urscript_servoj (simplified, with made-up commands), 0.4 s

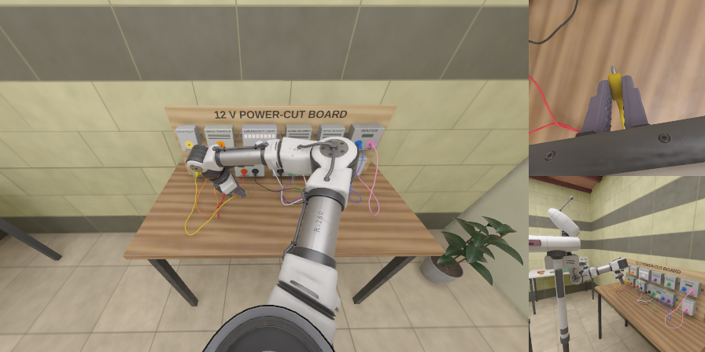R joints 27 107 -99 108 84 -100 140, 725 118 954, 25 -43 -87, -87 -49 -1, 13. Torso joints 642. Base. Camera 255 5 1442, 76 4 -65, 6 -100 0
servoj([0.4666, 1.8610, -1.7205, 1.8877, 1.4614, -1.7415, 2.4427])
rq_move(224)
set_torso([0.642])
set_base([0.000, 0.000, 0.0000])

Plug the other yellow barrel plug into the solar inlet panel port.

servoj([0.3361, 1.9193, -1.6466, 1.8538, 1.4563, -1.7277, 2.2291])
rq_move(254)
